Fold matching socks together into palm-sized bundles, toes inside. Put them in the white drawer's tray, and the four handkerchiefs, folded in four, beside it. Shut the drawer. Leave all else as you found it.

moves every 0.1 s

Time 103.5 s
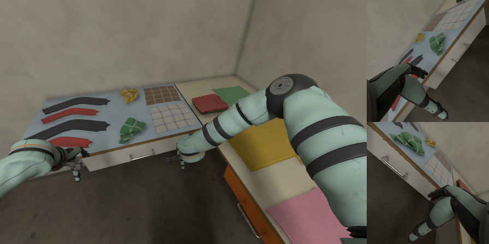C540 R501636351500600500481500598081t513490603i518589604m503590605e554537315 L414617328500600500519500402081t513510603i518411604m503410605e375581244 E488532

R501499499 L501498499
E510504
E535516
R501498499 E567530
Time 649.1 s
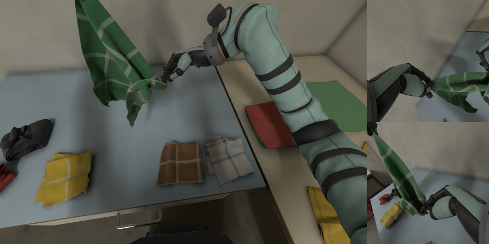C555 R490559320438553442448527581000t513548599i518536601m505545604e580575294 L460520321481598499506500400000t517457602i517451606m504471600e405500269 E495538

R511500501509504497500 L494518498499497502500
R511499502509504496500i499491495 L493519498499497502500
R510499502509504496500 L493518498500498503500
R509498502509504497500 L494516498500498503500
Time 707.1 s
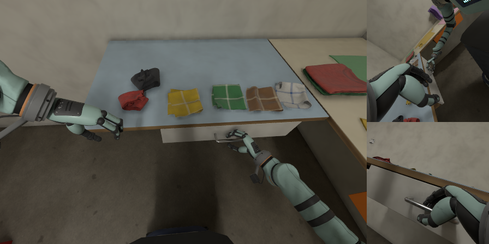C555 R549633321437563545491436576020t513524604i518556605m504556605e606608218 L457576294514599502402514483030t512482604i518440605m503440606e370539247 E495538

Rt500501500i500501500m500499500
Rt500506499i500497500m500498500
Rt499498501i500501501
Rt500502500i500499500
Rt501510497i500493498m500496499
Rt500500501i500497500m500497500
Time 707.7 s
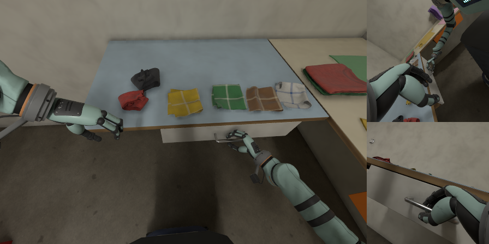C555 R549633321437563545491436576012t513529604i518553605m504554605e606608218 L457576294514599502402514483030t512482604i518440605m503440606e370539247 E495538

Rt500502500i500498500m500499500
Rt499495502i500502502m500500501
Ri500500501
Rt500499500i500499500m500498500
Rt500503499i500497499m500499499
Rt501508498i500495498m500497499
Rt500501500i500498500m500499500
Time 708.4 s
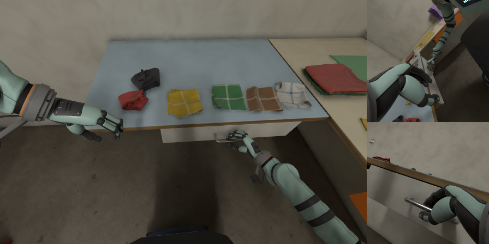C555 R549633321437563545491436576007t513531604i518549605m504551605e606608218 L457576294514599502402514483030t512482604i518440605m503440606e370539247 E495538

Rt500506498i500496499m500498500
Rt501514494i499491496m500495498
Rt499498501i500500501m500499500
Rt500499500i500500501
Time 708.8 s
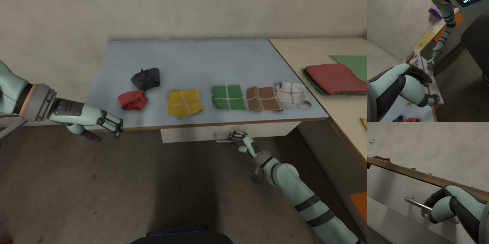C555 R549633321437563545491436576000t513535603i517546604m504547604e606608218 L457576294514599502402514483030t512482604i518440605m503440606e370539247 E495538

Rt501505498i500496499m500499500
Rt502514494i499491496m500496498
Rt502512495m500497498
Rt502515493i499490495m500497498
Rm500498499
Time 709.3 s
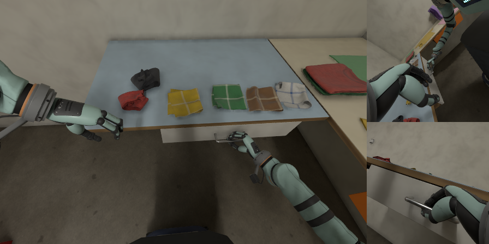C555 R549633321437563545491436576000t512537602i516544603m504544602e606608218 L457576294514599502402514483030t512482604i518440605m503440606e370539247 E495538

Rt503516493i500489495m500497499
hold
Rt503517492i500489495
Rt503518491i500488494m500497499
Ri500487494
Rt504519491
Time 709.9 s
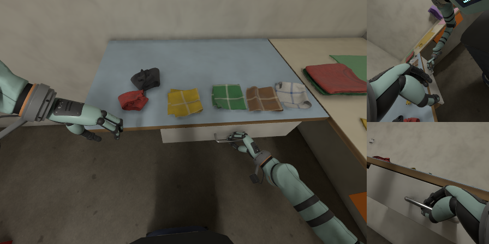C555 R549633321437563545491436576000t512538602i520543603m503543602e606608217 L457576293514599502402514483030t512482604i518440605m503440606e370539247 E495538

hold
R501495497m500497499
R500495497
hold
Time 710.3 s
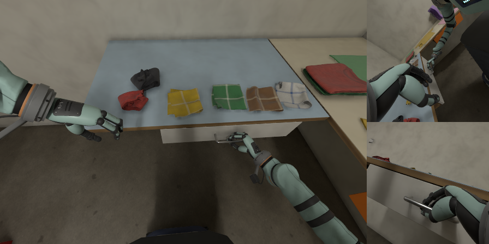C555 R549633321437563546491436576000t513537602i521542603m503542602e606608217 L457576293514599502402514483030t512482604i518440605m503440606e370539246 E495538

Rt504520490i495488494
hold
R500496496
R500496493
R500495489t504520489i494487493m501498499
R501495485
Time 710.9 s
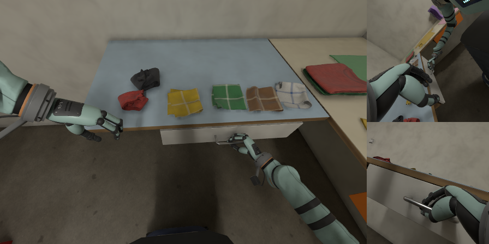C555 R549633319437563546491436576000t513537602i522542603m503541602e605608215 L457576293514599502402514483030t512482604i518440605m503440606e370539246 E495538

R501496483t505521489
R501496481t506520490
R502496478
R502496475
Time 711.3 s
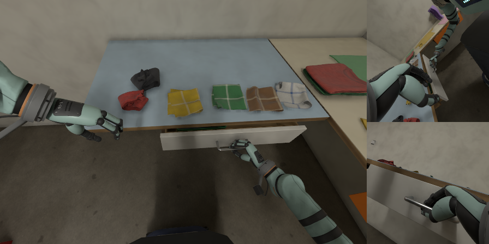C555 R549633312437563546491436576000t512538602i518543604m504541602e604608207 L457576293514599502402514483030t512482604i518440605m503440606e370539246 E495538

R502496473e498495476
R503496471e496494474
R503496469e493494472
R502496468t507520490i498487494e491493470
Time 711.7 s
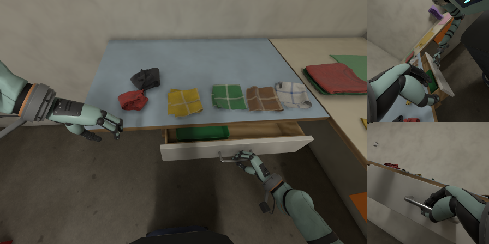C555 R550633300437563546491436576000t512537602i518543604m504541602e601606194 L457576293514599502402514483030t512482604i518440605m503440606e370539247 E495538

R503496468e490491470
R503496468e488490471
R502496469e488489472
R502496470e489489474
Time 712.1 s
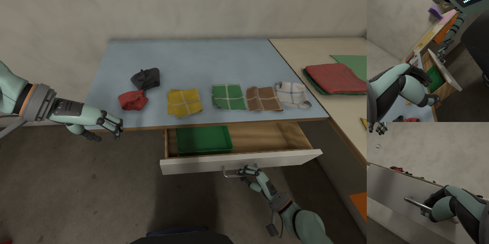C555 R551633287437563546491436576000t512537603i518543604m504541602e594602181 L457576294514599502402514483030t512482604i518440605m503440606e370539247 E495538

R502496472e489489477
R502496474e490488480
R502496477e492488483
R502496480
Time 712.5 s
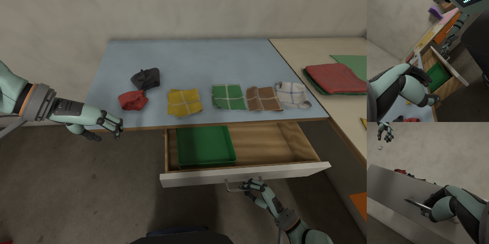C555 R552633276437563546491436576000t512537603i518542604m504541602e588598171 L457576294514599502402514483030t512482604i518440605m503440606e370539247 E495538

R501496485
R501496489500499500500
R501496493
hold
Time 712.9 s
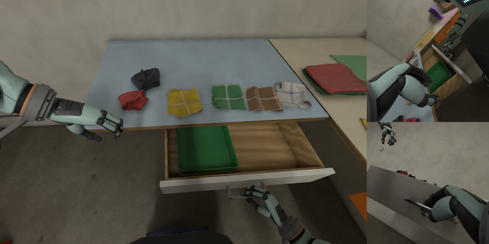C555 R552633272437563545491436576000t512537603i518542604m504541602e585595168 L457576294514599502402514483030t512482604i518440605m503440606e370539247 E495538

hold
R500496495
R500496492
R501496487
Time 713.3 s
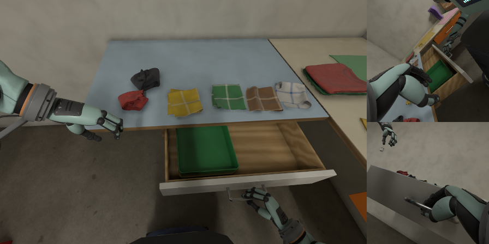C555 R552633270437563545491436576000t512537603i518543604m504541602e585595166 L457576294514599502402514483030t512482604i518440605m503440606e370539247 E495538

R501496484
R501496482
R502496480
R502496481
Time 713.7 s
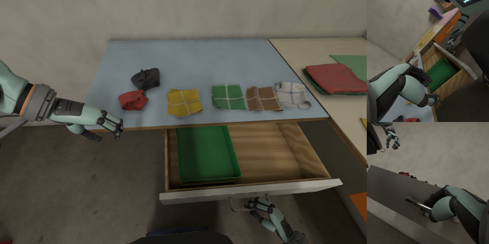C555 R553633262437563545491436576000t512537603i518542604m504541602e581591162 L457576294514599502402514483030t512482604i518440605m503440606e370539247 E495538

R501496483
R501496486
R501496490
R500496494
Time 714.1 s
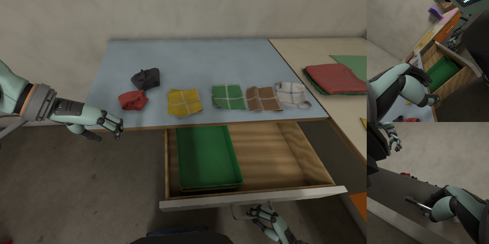C555 R553633258437563545491436576000t512537603i518542604m504541602e578588158 L457576294514599502402514483030t512482604i518440605m503440606e370539247 E495538

hold
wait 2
R500496497
R500496495
R501496492
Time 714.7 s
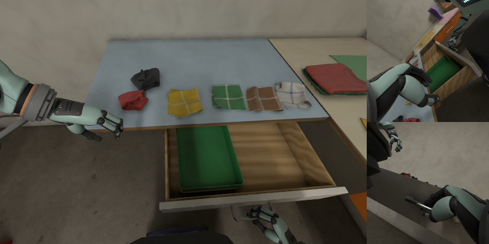C555 R553633257437563545491436576000t512537603i518542604m504541602e577587158 L457576294514599502402514483030t512482604i518440605m503440606e370539247 E495538

R501496489
R501496488
R501496487t508521489i498486493m500497499
R501496488
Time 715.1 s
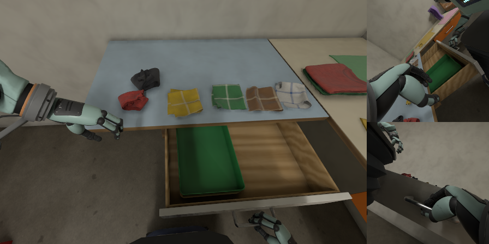C555 R554633253437563545491436576000t512537603i518542604m504541602e575584156 L457576294514599502402514483030t512482604i518440605m503440606e370539247 E495538

R501496489e501492496
R501496491t507521489i499487493
R500497493
hold
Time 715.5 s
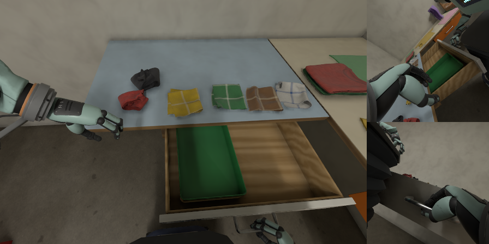C555 R554633250437563545491436576000t512537603i518542604m504540602e574582154 L457576294514599502402514483030t512482604i518440605m503440606e370539247 E495538

hold
R500496498t508521489
Ri499486493
Rt506516493i499490495m500498499
Rt502506498i500496499m500499500
Rt500499500i501500500m500501500
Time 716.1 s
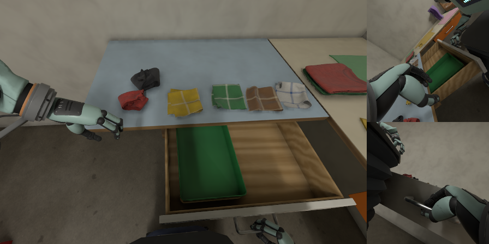C555 R554633250437563545491436576000t512536603i518543604m504541603e574582154 L457576294514599502402514483030t512482604i518440605m503440606e370539247 E495538

Ri500501500m500502500
Rt500499500i500502500m500503500
Rt501499499i500502499m500503500
Rt501500499i500502499
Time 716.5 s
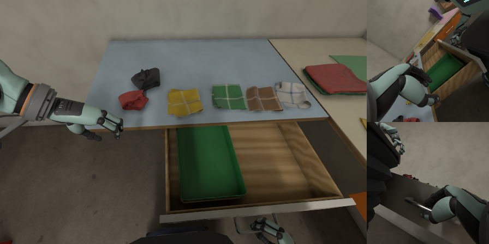C555 R554632250437563545491436576000t511532603i518545604m504543603e575582154 L457576294514599502402514483030t512482604i518440605m503440606e370539248 E495538

R501499499
Rt501499499i500503500m500502500
Rt501496500i500505501m500506501
Rt501494501m500507502
Ri500504501
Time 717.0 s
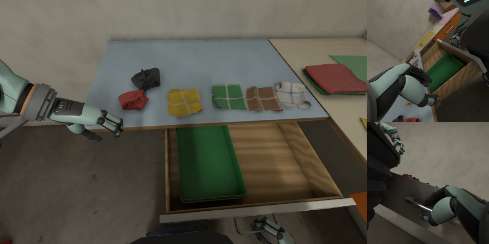C555 R554632250437563545490436576007t513529603i518550604m504548603e575581154 L457576294514599502402514483030t512482604i518440605m503440606e370539248 E495538

Rt500495502i500504501m500506502
hold
Rt500496501i500504501m500505501
Rt500497500i500504500m500504500
